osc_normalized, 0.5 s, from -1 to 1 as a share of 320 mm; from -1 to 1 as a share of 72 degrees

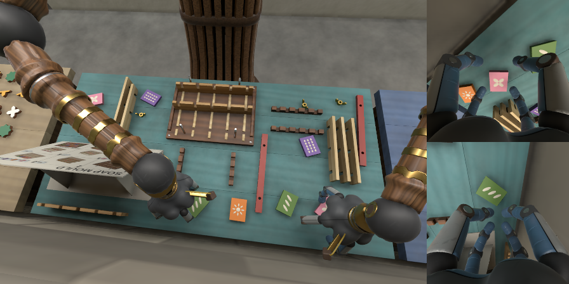R 779 -41 908, 15 -1 -99, 70 -71 11, 32, tips 0 -26 178, 25 0 179, 0 25 178, -25 0 179. L 774 424 869, 0 0 -100, 15 -99 0, 94, tips 0 57 179, 57 0 179, 0 -57 179, -57 0 179. Base. Camera 804 115 1604, -32 -9 -94, -11 99 -6

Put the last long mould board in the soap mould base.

[0.146, -0.327, -0.015, 0.004, 0.002, -0.004, 0.67, 0.000, 0.000, 0.000, 0.000, 0.000, 0.000, 0.000, 0.000, 0.000, 0.000, 0.000, 0.000, 0.000, 0.000, 0.000, 0.000, 0.000, 0.000, 0.03, 0.000, 0.000, 0.000, 0.000, 0.000, 0.000, 0.000, 0.000, 0.000, 0.000, 0.000, 0.000, 0.000, 0.000, 0.000]
